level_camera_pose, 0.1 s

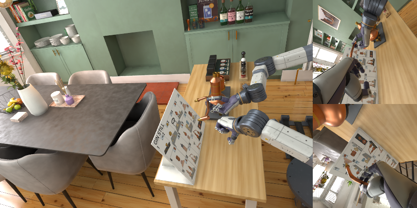R 125 650 852, -92 -32 20, -35 93 -12, 7, tips 15 34 124, 25 55 126, 7 57 125, -10 43 56, -22 41 51. L 152 685 639, -32 94 9, 14 14 -98, 16, tips 17 -25 106, 17 -68 107, 6 -43 74, -10 -40 66, -21 -39 60. Base. Camera 899, -13 58 81, 98 21 0
R531663463408468520465593488007t500500500i500500500m500500500r500500500l500500500 L538671410468594509514514402016t500500500i500500500m500500500r500500500l500500500 B500500500

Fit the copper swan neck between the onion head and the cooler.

R529650470405477520473595483000t504521492i497490496m498491496 L538672408467594510510514402016
